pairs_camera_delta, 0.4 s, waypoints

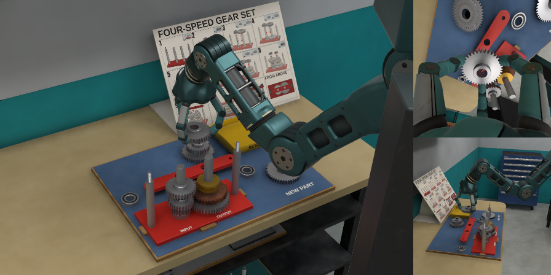R -29 -19 1463, -1 82 57, 55 48 -68, 69, tips 0 -43 152, 37 22 152, -37 21 152. Base. Camera 989, 2 -82 -58

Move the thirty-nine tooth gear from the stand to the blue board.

position x=-61 y=+39 z=+70 rotation rx=+0.5 ry=+2.8 rz=+2.6 grip=-15 thumb thumb_x=+0 thumb_y=+16 thumb_z=-3 index index_x=-19 index_y=-13 index_z=-6 middle middle_x=+19 middle_y=-10 middle_z=-5 | base forward=+0 left=+0 turn_left=+0.0
